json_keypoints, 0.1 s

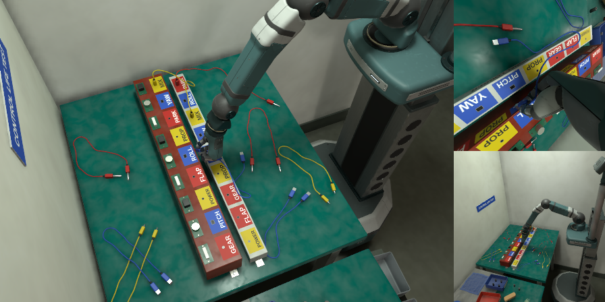R 665 -7 86, 42 -57 -70, 1 78 -62, 1, tips 17 36 124, 16 60 126, 7 44 66. Base. Camera 879 729 1226, -21 -51 -83, -92 38 0
{"arm": {"points": [614.0, 60.9, 170.6, 664.9, -15.3, 92.4, 665.1, 0.8, 79.6], "thumb": [16.6, 36.4, 124.4], "index": [15.7, 59.5, 125.6], "middle": [6.6, 44.3, 66.4]}, "base": [0.0, 0.0, 0.000]}

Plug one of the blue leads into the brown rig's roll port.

{"arm": {"points": [611.4, 61.0, 168.8, 665.4, -14.1, 91.8, 665.6, 1.5, 79.3], "thumb": [15.5, 41.8, 122.6], "index": [16.6, 53.5, 123.8], "middle": [6.6, 44.3, 66.6]}, "base": [-0.1, 0.0, 0.000]}
